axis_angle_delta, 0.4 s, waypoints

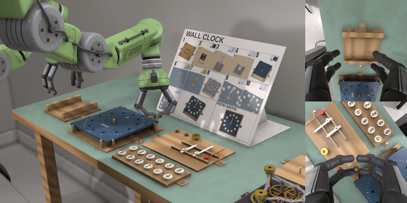R 496 -109 63, -18 -27 -94, -81 58 -1, 3, tips 18 -11 128, 18 8 127, -18 14 129, -18 -14 129. L 426 305 93, 0 0 -100, 100 0 0, 80, tips 18 48 147, 18 -48 147, -18 -48 146, -18 48 146. Base. Camera -297 -1075 588, 59 73 -35, 76 -64 -6

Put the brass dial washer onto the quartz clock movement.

right position: -3.9 9.4 0.0; rotation: 0.19 0.69 -0.70 0.6; gripper: 0.3; thumb: 0.0 0.0 0.0; index: 0.0 0.0 -0.1; middle: 0.0 -0.5 -0.3; ring: 0.0 0.4 -0.2
left position: 0.0 0.0 0.0; rotation: -0.02 -0.71 -0.70 0.2; gripper: 8.0; thumb: 0.0 0.0 0.0; index: 0.0 0.0 0.0; middle: 0.0 0.0 0.0; ring: 0.0 0.0 0.0
base: 0.0 0.0 0.0
